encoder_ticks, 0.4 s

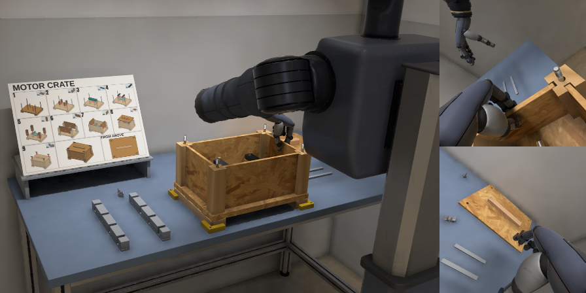R joints 36 58 -33 85 55 -59 15, 602 -439 200, 0 0 -100, 100 -1 0, 96, tips 15 -12 123, 21 106 124, 4 106 125, -13 100 123, -28 95 107. L joints 68 1 -82 59 91 -52 -39, 544 -157 169, 0 -4 -100, -4 100 -4, 5, tips 14 -37 125, 21 -56 126, 4 -57 127, -10 -40 66, -22 -39 60. Torso joints 776. Base. Camera -695 807 737, 81 -47 -35, -49 -87 4
2459,2710,1673,3014,2673,1379,2220,96,15,-12,123,21,106,124,4,106,125,-13,100,123,-28,95,107,2819,2055,1113,2720,3082,1460,1607,5,14,-37,125,21,-56,126,4,-57,127,-10,-40,66,-22,-39,60,776,0,0,2048

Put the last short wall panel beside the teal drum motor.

2460,2709,1672,3013,2673,1379,2219,96,15,-13,123,21,106,124,4,106,125,-13,107,121,-28,104,102,2818,2054,1112,2717,3082,1459,1605,3,13,-37,125,21,-55,126,4,-56,127,-10,-40,66,-22,-39,60,776,0,0,2048
